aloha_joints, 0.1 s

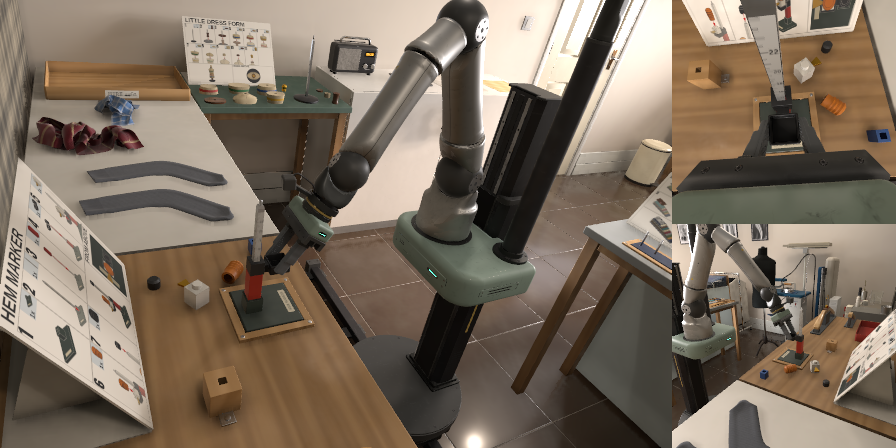R joints -11 18 6 123 -60 12 72, 556 112 922, 55 0 -84, -1 -100 0, 41. Torso joints 467. Camera 860 795 1471, -45 -73 -51, -89 44 16
[-0.196, 0.321, 0.096, 2.147, -1.043, 0.217, 1.263, 0.37, 0.467]

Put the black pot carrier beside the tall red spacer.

[-0.189, 0.323, 0.105, 2.145, -1.032, 0.223, 1.251, 0.28, 0.467]
